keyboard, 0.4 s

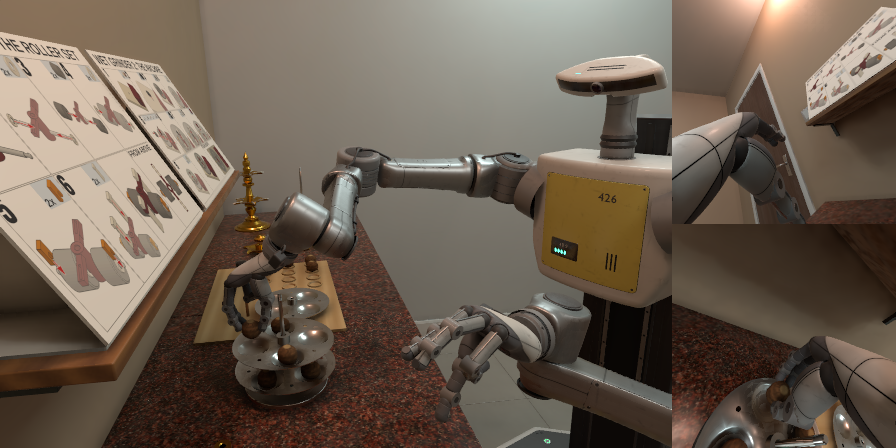R -180 415 809, 0 100 0, -94 0 34, 28, tips 15 30 134, 26 73 135, 7 74 135, -11 47 60. L 90 321 464, -76 46 -45, 27 87 42, 104, tips 9 10 133, 25 -111 135, 7 -113 136, -11 -44 71. Base. Camera 558, -1 27 96, 100 5 0

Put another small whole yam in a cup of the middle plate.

R> f10 x15
